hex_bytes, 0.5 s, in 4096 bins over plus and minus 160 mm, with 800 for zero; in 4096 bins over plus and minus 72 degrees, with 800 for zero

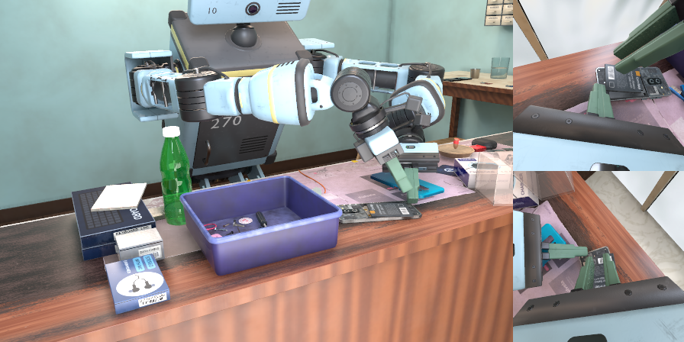R 269 300 799, 49 87 -4, -4 -2 -100, 18. L 302 344 836, -15 60 -78, -98 2 20, 0. Camera 366, -1 31 95, 100 4 0

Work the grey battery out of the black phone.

6E57F88CE7F77938095AC800801801800800800FF6
